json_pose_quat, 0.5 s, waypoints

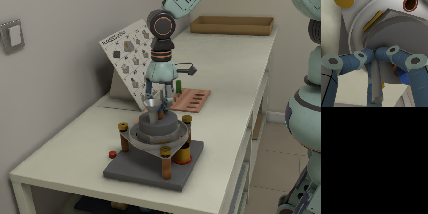R 460 276 175, 1 4 -100, 26 97 4, 6, tips 0 -10 146, 11 5 146, -10 5 146. Base. Camera 87 1248 647, 33 -85 -41, -94 -34 -5
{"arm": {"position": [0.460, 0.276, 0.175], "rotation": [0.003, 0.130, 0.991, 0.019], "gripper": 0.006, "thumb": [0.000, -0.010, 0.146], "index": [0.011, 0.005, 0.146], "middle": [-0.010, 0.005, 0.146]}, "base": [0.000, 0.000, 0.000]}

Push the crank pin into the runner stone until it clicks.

{"arm": {"position": [0.459, 0.275, 0.161], "rotation": [0.001, 0.130, 0.991, 0.015], "gripper": 0.000, "thumb": [0.000, -0.004, 0.144], "index": [0.003, 0.002, 0.142], "middle": [-0.004, 0.002, 0.143]}}
